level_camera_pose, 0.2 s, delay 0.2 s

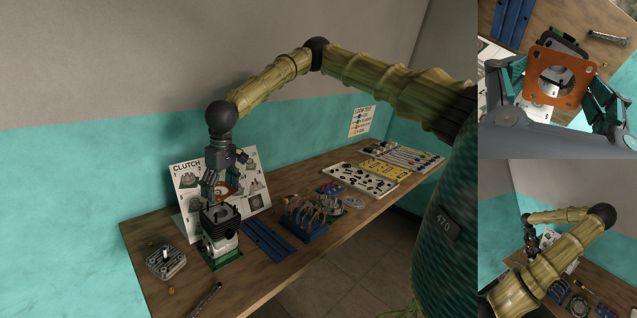R -42 378 594, 0 100 0, -66 0 -75, 89. Base. Camera 642, 2 41 91, 100 -4 0
R489595399500600500434500425089 B500500500

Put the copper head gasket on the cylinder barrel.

R489604399500600500420500440086
